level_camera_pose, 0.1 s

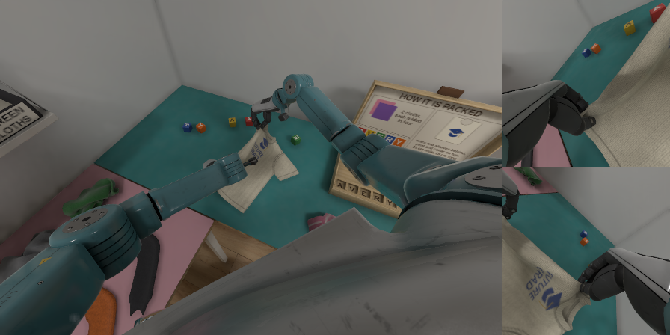R 37 514 542, 0 100 0, -86 0 51, 0, tips 12 45 122, 21 54 125, 3 56 125. L -120 588 345, 0 100 0, 75 1 -67, 2, tips 16 -40 123, 20 -57 125, 4 -56 125. Base. Head -26 56. Camera 1425, 0 83 56, 100 0 0
R509629386500600500414500551000t500500500i500500500m500500500 L470647336500600500575501433002t500500500i500500500m500500500 B500500500 E500500

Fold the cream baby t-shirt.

R510627386500600500416500554000t509533481i497476487m502485493 L469642335500600500574500433000t501487495i500511496m500504498 E501500
